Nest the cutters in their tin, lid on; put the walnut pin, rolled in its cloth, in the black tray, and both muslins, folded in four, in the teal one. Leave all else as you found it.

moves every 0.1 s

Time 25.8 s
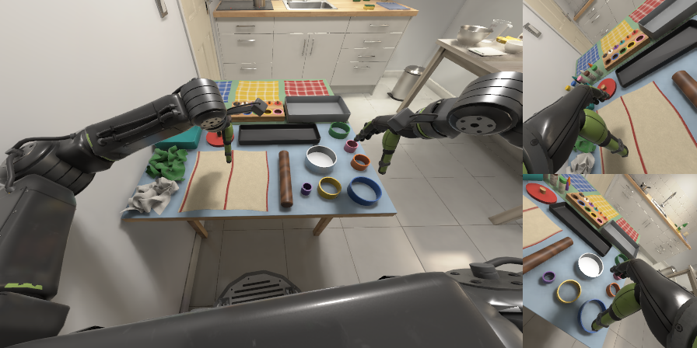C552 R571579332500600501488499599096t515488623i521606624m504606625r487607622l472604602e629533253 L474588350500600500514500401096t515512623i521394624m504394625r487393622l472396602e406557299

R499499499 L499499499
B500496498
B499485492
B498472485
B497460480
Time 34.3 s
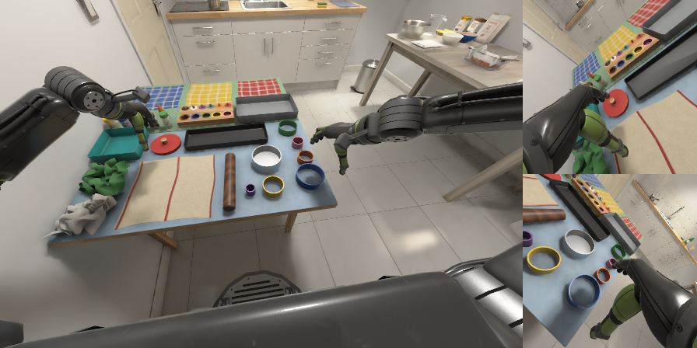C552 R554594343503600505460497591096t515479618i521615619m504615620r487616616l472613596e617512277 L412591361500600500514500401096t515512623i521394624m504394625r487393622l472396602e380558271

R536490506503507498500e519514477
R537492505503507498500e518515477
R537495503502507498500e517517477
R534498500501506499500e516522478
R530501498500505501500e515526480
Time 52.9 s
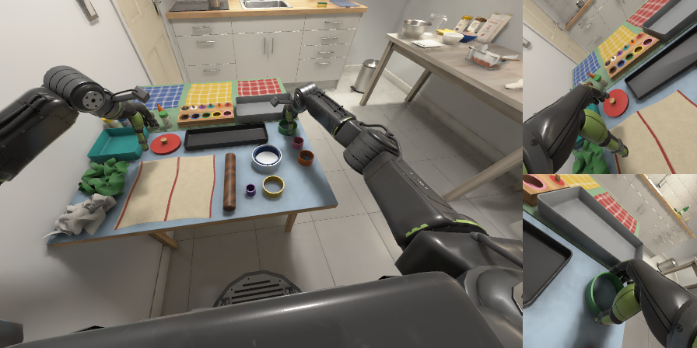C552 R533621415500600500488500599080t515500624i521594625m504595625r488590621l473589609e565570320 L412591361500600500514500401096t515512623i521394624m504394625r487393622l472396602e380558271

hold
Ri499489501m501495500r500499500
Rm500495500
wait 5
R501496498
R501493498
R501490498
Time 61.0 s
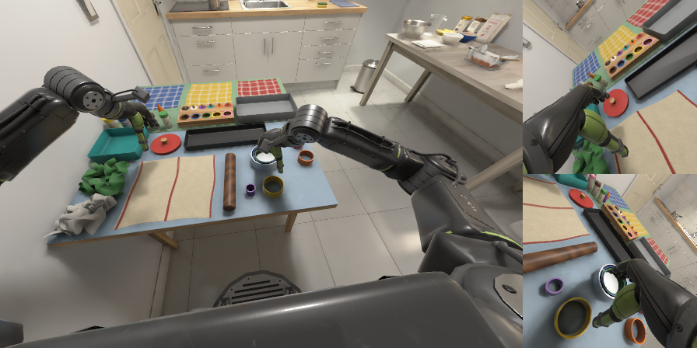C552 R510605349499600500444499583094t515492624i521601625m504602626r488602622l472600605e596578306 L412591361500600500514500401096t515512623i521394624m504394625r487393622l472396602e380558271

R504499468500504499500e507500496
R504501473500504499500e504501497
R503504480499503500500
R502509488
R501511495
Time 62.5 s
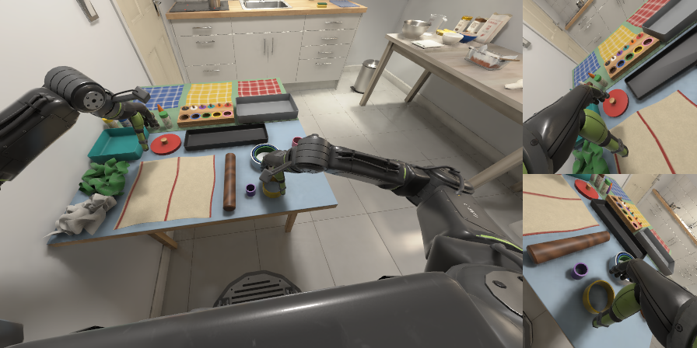C552 R512614334500600500450500586094t515492624i521601625m504602626r488602622l472600605e599582302 L412591361500600500514500401096t515512623i521394624m504394625r487393622l472396602e380558271

R503515500
R501515499
R501512499
R501508499
R501503500
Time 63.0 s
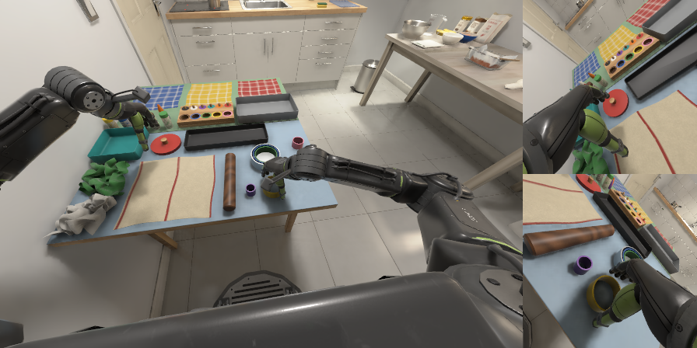C552 R513621335500600500450500586094t515492624i521601625m504602626r488602622l472600605e600585299 L412591361500600500514500401096t515512623i521394624m504394625r487393622l472396602e380558271

hold
R500499499
hold
Rt500507500i500494500m500495500r500494500l500495502
Rt500513500i500487500m500489500r500488500l500489504
Rt500513500m500489500r500488500l500488504
Rt500512500i500489500m500489500r500488500l500494501
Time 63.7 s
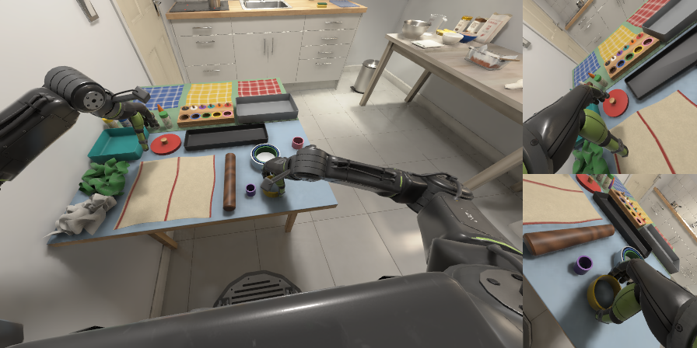C552 R513621335500600500450500586072t515504624i521590625m504592626r488591622l473587610e600585299 L412591361500600500514500401096t515512623i521394624m504394625r487393622l472396602e380558271

Rt500506500i500495500m500490500r500495500l500499499
Rt500501500i499500500m500495500r500495500l499502499
Rt500506500i499499500m500501499l499503498
Rt500512500i500496500m500501499l499503498
Rt500517499i500493500m500499499l499503498
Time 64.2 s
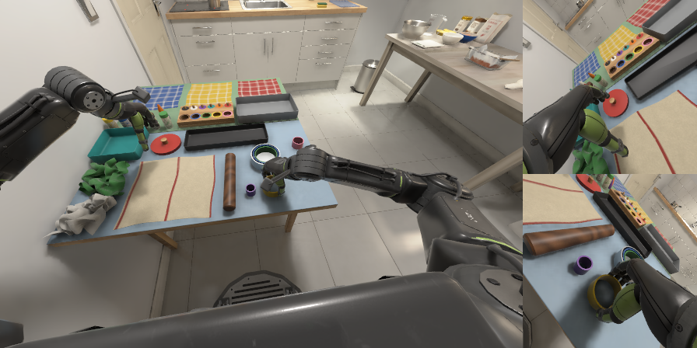C552 R513621335500600500450500586068t515506624i521589625m504589625r488584622l473582611e600585299 L412591361500600500514500401096t515512623i521394624m504394625r487393622l472396602e380558271

Ri500492500m500496500l499503498
Ri500490500m500494500l499503498
Rt501513500l499503498
Rl499503498
hold
hold
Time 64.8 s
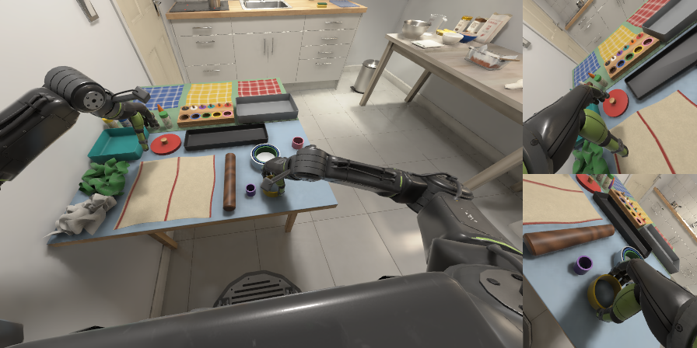C552 R513621335500600500450500586067t515507624i522589625m504589625r488584622l474581611e600585299 L412591361500600500514500401096t515512623i521394624m504394625r487393622l472396602e380558271

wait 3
R501497499
R501494499
R500490499
R500486500
R501482500
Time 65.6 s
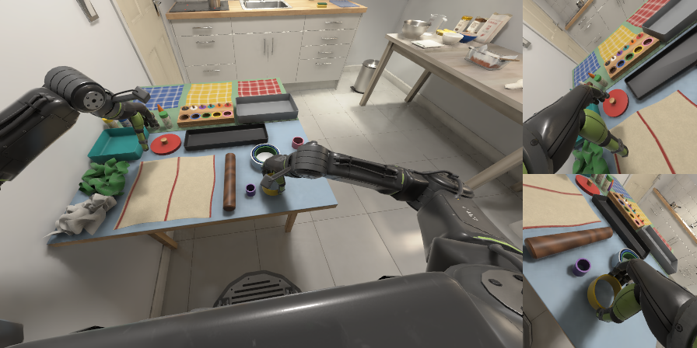C552 R513617335500600500450500586067t515507624i522589625m504589625r488584622l474581611e600583300 L412591361500600500514500401096t515512623i521394624m504394625r487393622l472396602e380558271

R501479500
R500477501
R499476504
R499481510500499500500
R498488516500497500500
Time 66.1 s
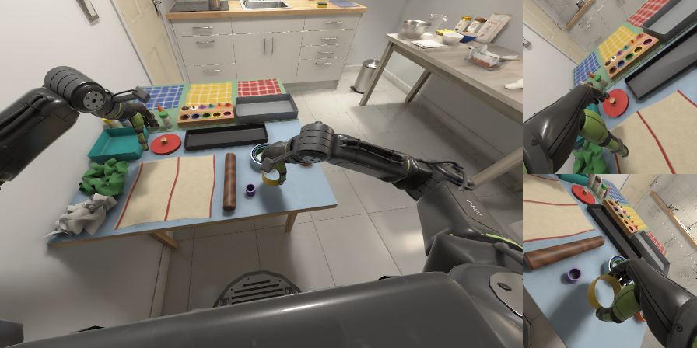C552 R512606337500600500449500586067t515507624i522589625m504589625r488584622l474582611e598579304 L412591361500600500514500401096t515512623i521394624m504394625r487393622l472396602e380558271

R497493522500496500500e495492507
R496497526500496500500
R496499528500496500500
R496499528501496500500
R496499527501496501500
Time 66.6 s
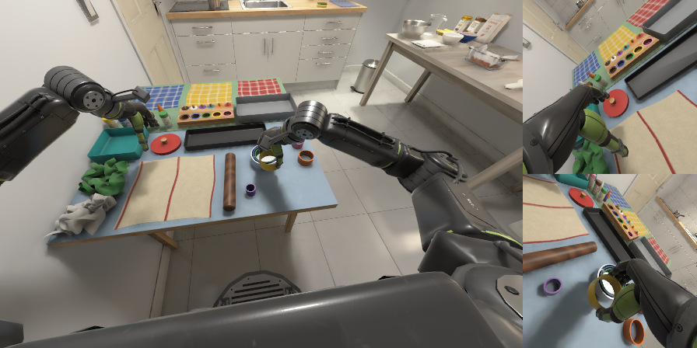C552 R510605350500600499443501582067t515507624i522589625m504589625r488584622l473582611e595576308 L412591361500600500514500401096t515512623i521394624m504394625r487393622l472396602e380558271

R496499528501496501500
R496499528501496500500
R496500527501496500500
R497502521500497500500
R498504514500498500500
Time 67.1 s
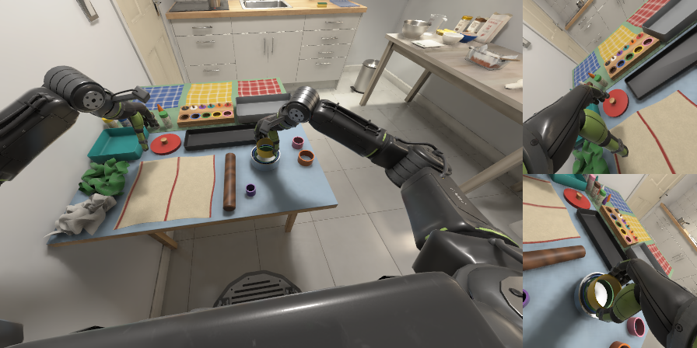C552 R508605366500600499437501577067t515507624i522589625m504589625r488584622l473582611e588575311 L412591361500600500514500401096t515512623i521394624m504394625r487393622l472396602e380558271

R499508507
R500510502
R501509499
R501506499
hold
